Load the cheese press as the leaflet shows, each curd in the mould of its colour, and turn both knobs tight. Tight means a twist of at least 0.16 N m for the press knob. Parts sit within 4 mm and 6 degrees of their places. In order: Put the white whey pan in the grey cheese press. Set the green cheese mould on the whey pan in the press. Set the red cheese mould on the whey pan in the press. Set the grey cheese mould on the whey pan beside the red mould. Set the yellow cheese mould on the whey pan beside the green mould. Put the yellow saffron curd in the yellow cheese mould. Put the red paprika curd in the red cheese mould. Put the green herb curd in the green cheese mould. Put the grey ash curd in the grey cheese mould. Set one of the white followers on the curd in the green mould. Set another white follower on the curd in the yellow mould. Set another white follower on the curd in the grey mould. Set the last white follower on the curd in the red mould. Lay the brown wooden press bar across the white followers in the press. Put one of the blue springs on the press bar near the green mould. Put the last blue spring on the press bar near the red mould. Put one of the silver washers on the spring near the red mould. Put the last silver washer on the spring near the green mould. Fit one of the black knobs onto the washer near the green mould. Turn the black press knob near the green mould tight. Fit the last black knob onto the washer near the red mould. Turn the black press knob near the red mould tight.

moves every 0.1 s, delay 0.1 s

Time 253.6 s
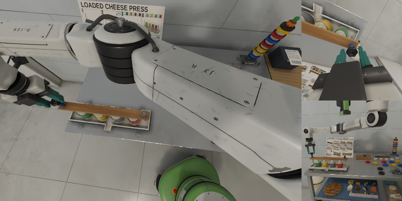C569 R405601291500600500414500449041e488539293 E476569

R500500500500439500500
R500499500500439500500
R500499500500439500500
R500499500500440500500
R500499500500440500500
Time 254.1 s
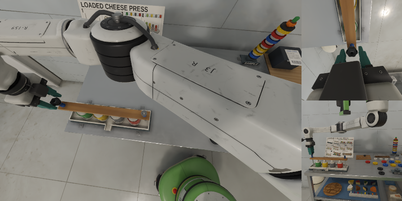C569 R405601291500600500507500400041e488537293 E476569

R501500500500439500500
R501500500500439500500e499503500
R500500500500439500500
R500500499500439500500
R500499500500440500500
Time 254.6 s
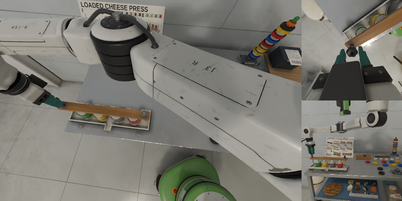C569 R405601291500600500592500460041e488537293 E476569

R500499500500440499500
R500500500500439500500
R500500499500441500480
R501499500500459500500
R500499499500482500500
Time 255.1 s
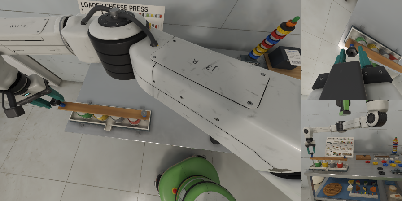C569 R405601292500600500579500562041e488536294 E476569

R500500500500496500500
R500500500
hold
R500500500500502500500
R500500500500519500500
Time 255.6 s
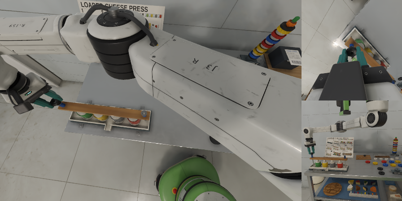C569 R405601291500600500568500574030e488536294 E476569

R500500500500541500500
R500500500500554500500
R500500500500557500500
R500500500500558500500
R500500500500558500500
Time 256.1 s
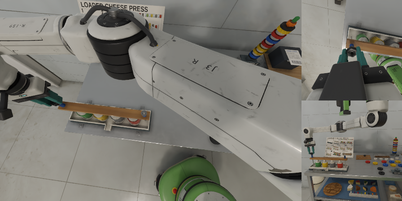C569 R405601291500600500599500514029e488536293 E476569

R500500500500558500500e501506499
R500500500500558500500
R500500500500558500500
R500500500500558500500
R500500500500558500500
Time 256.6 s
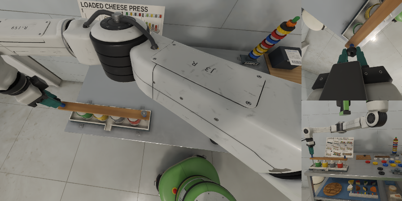C569 R405601291500600500562500422029e488538293 E476569

R500500500500558500500
R500500500500558500500
R500500500500558500500
R500500500500558500500
R500500500500558500500
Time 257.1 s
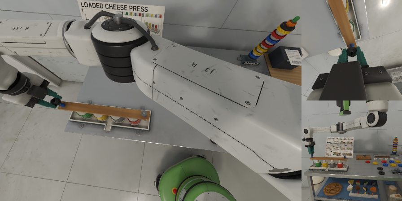C569 R405601291500600500464500407029e488538293 E476569

R500500500500558500500
R500500500500558500500
R500500500500558500500e501506499
R500500500500558500500
R500500500500552500500
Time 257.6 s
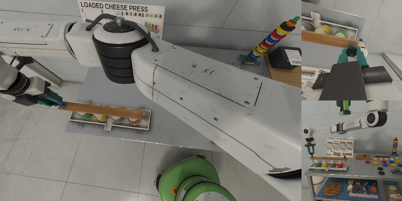C569 R405601291500600500400500495029e488540293 E476569

R500500500500544500500
R500500500500537500500
R500500500500532500500
R500500500500528500500
R500500500500526500500
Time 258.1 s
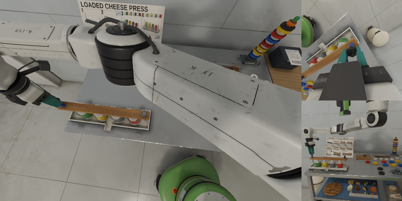C569 R405601291500600500418500557029e488541293 E476569

R500500500500518500500
hold
hold
R500500500500501500512
hold
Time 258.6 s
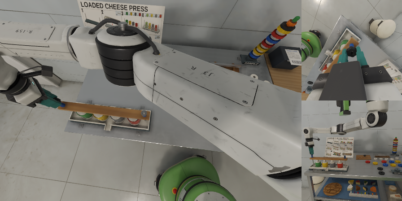C569 R405601291500600500434500575029e488541292 E476569

hold
hold
hold
hold
R501492500
R503486502500498500504
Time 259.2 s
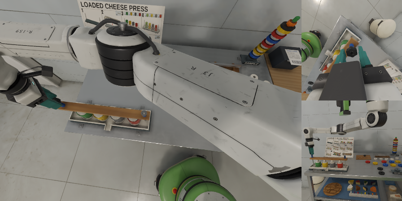C569 R405601291500600500435500576041e488541292 E476569

R511487512500491500500
R521495523500483500500
R529502532500477500500
R531507533500475500500
R525507526500480500500
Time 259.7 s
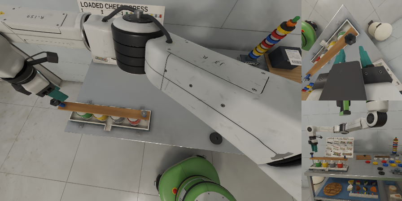C569 R413597300500600500420500561045e496540300 E476569

R517505518500487500500
R513504513500490500500
R514504514500488499500
R523506520500482499500
R533508527500476500500e533509517
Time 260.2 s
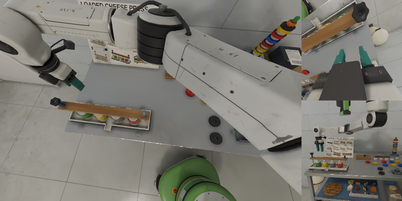C569 R424601311500600500406500533045e508543309 E476569

R542509530500472500500
R545508529500470500500
R546508527500470500500
R547508526500470500500
R548507524500470500500
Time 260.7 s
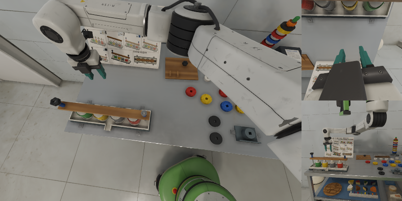C569 R444605324500600500401500488045e526546316 E476569

R549506524500469499500
R549505523500469499500
R549504521500470500500
R550505520500471500500e546502502
R550505520500471500500e545503499
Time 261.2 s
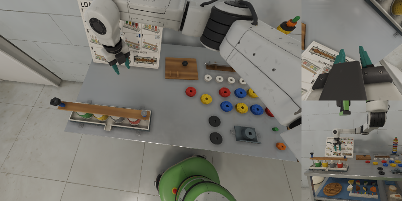C569 R472608337499600500425500434045e556547321 E476569

R550505519499470499500
R550504519500470499500
R550504519500470500500
R550504519500470500500
R550504519500469500500
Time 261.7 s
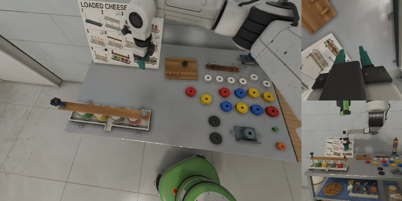C569 R495611346500600500464500407045e574546319 E476569

R550504520500469500500
R551504520500470500500
R550504519500470500500e532498488
R549504518500471499500e528499488
R547504518500472499500
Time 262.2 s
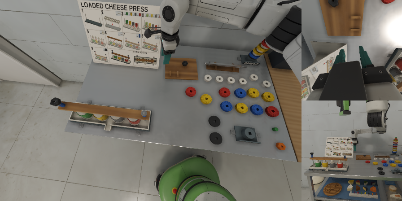C569 R524614357499600500524500403045e595544313 E476569

R547506518500471500500
R548509519500470500500
R547516518500470500500
R541521516500473500500
R528523510500481500500
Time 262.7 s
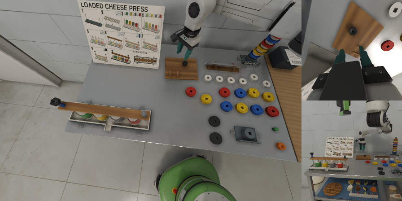C569 R547618366500600500565500424045e604543308 E476569

R514520505500491499500
R504512501
R501505500500499500500
hold
R500499500
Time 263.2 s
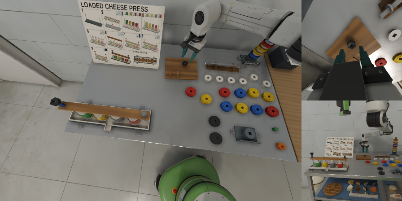C569 R555626368500600500578500437045e605546306 E476569

hold
hold
hold
R499500500
hold
hold
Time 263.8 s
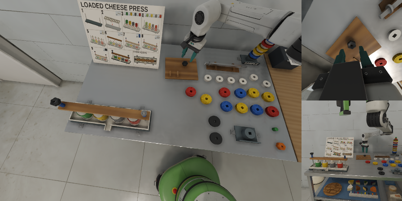C569 R554626368500600500578500437045e605546306 E476569

hold
R500505499
R500511499
R500519500
R500523501
R500522500
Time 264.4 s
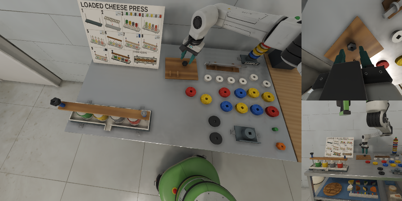C569 R554632368500600500578500437045e604549306 E476569

R500515500501500500476
R500509499
R500505500
hold
hold
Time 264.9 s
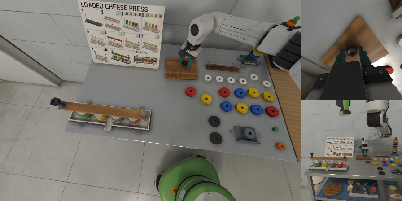C569 R554638368500600500578500437039e602552306 E476569

hold
hold
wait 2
R500491500500500500490
R499481498
R494474491500496500500e509489499
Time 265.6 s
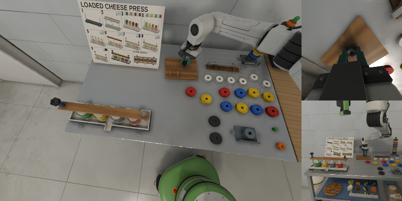C569 R554637368500600500578500437029e602552306 E476569

R487472481499491500500e511489497
R480471470499486500500
R474472461500482500500
R472475458500481500500
R471477458499481500500
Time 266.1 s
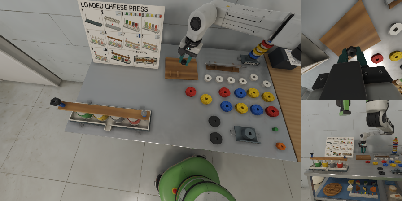C569 R546623357500600501588500452029e608545305 E476569

R471478458499481500500
R470477456499481500500
R469476455499480500500e494490507
R468476455499480500500e490492509
R469477456500480500500
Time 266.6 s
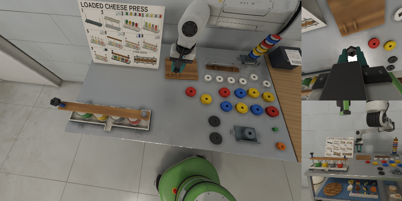C569 R531611335500600500599500485029e607538307 E476569

R469477456500480500500
R469477455500480500500
R470476456499481500500
R470476456499481500500
R470477457500481500500e462493516
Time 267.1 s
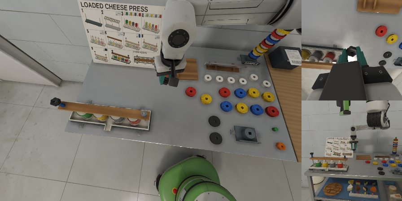C569 R515599312500600500598500521029e597532314 E476569

R471479458500481500500
R472480460499482500500
R472483460499483500500
R473486460500484500500
R479495469500489500500
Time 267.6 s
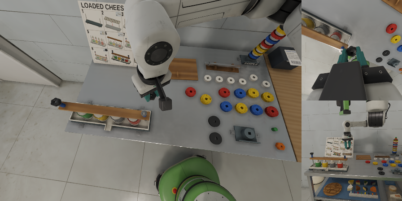C569 R499591289500600500585500552029e575531321 E476569

R486503480500494500500
R493505491
hold
hold
hold
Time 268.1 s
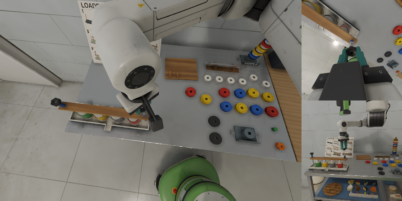C569 R493591279500600500579500562029e562531323 E476569

hold
hold
R501500500
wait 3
R501508498
R502516497
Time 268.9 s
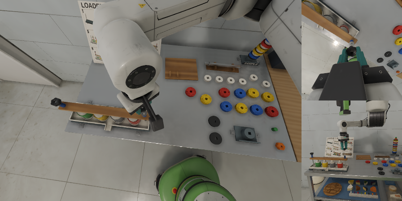C569 R493592279500600500579500561029e563531323 E476569

R502520497
R501519498
R501516499
R501512500
R500506500
